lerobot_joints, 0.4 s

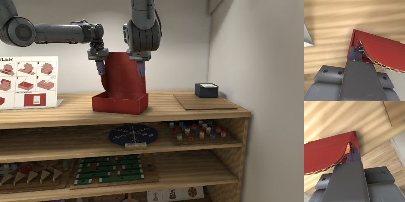R joints 13 1 -20 89 27 -88 2, 539 -163 190, 24 -3 -97, -15 -99 -1, 2. L joints 19 -4 -26 79 7 -85 17, 561 55 190, 25 -2 -97, -4 -100 1, 2. Torso joints 757. Base. Camera -542 -363 324, 96 13 -24, 14 -99 0
{"right_j1.pos": 12.8, "right_j2.pos": 0.9, "right_j3.pos": -19.7, "right_j4.pos": 88.7, "right_j5.pos": 26.9, "right_j6.pos": -87.5, "right_j7.pos": 1.5, "right_grip.pos": 2, "left_j1.pos": 19.5, "left_j2.pos": -4.2, "left_j3.pos": -25.7, "left_j4.pos": 78.7, "left_j5.pos": 7.3, "left_j6.pos": -84.7, "left_j7.pos": 16.7, "left_grip.pos": 2, "t1.pos": 756.6, "forward.pos": 0.0, "left.pos": 0.0, "turn_left.pos": 0.0}

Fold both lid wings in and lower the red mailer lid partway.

{"right_j1.pos": -0.5, "right_j2.pos": 4.4, "right_j3.pos": -24.4, "right_j4.pos": 97.5, "right_j5.pos": 29.5, "right_j6.pos": -65.6, "right_j7.pos": 4.3, "right_grip.pos": 0, "left_j1.pos": 9.6, "left_j2.pos": 6.2, "left_j3.pos": -37.2, "left_j4.pos": 89.5, "left_j5.pos": 14.6, "left_j6.pos": -66.5, "left_j7.pos": 21.9, "left_grip.pos": 0, "t1.pos": 756.8, "forward.pos": -0.1, "left.pos": 0.0, "turn_left.pos": 0.0}
